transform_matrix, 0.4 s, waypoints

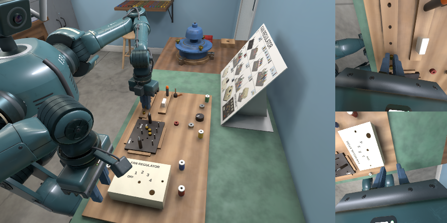R 362 -240 142, 0 0 -100, 0 -100 0, 30. L 331 187 34, 0 -1 -100, 97 -26 1, 10. Base. Camera 560 -424 548, -17 74 -65, 98 20 -3
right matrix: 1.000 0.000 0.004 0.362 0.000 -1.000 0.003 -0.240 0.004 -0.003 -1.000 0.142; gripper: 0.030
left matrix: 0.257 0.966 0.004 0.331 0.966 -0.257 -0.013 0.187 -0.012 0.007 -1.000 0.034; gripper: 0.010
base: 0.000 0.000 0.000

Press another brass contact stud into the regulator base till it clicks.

left matrix: 0.257 0.966 0.004 0.334 0.966 -0.257 -0.013 0.176 -0.012 0.008 -1.000 0.080; gripper: 0.000
